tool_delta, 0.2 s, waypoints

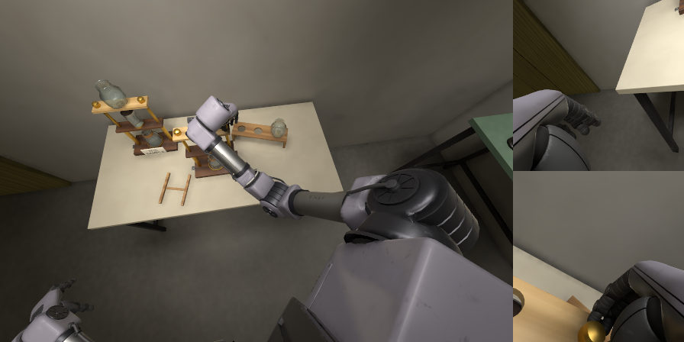R -125 593 448, 0 100 1, 4 -1 100, 16, tips 11 32 123, 22 63 125, 5 62 125, -12 58 122, -31 59 110. L -600 737 -144, 0 100 0, 81 0 -59, 96, tips 15 12 123, 26 -105 124, 5 -106 125, -16 -106 122, -40 -102 103. Base. Camera 932, 0 92 39, 100 0 0

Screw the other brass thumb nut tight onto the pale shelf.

R502499499501500525484t515531486i498481493m500489495r500500500l500500500 L500500500
